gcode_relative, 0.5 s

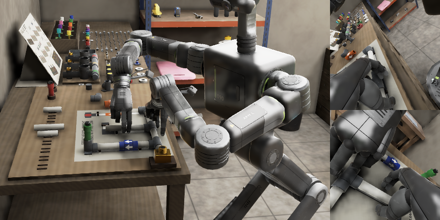R 363 -236 895, 2 -1 -100, 48 88 0, 42, tips 14 18 124, 24 75 125, 6 75 125, -10 40 65, -21 39 58. L 265 -152 897, 0 0 -100, 43 90 0, 52, tips 14 -13 124, 24 -80 126, 7 -80 125, -10 -40 66, -22 -39 59. Base. Camera 1094 1047 1571, -53 -76 -38, -82 57 2

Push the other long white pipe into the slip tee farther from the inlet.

T1 G91 G1 X3.9 Y-3.8 Z15.2 A0.3 B1.0 C0.5 S42.2
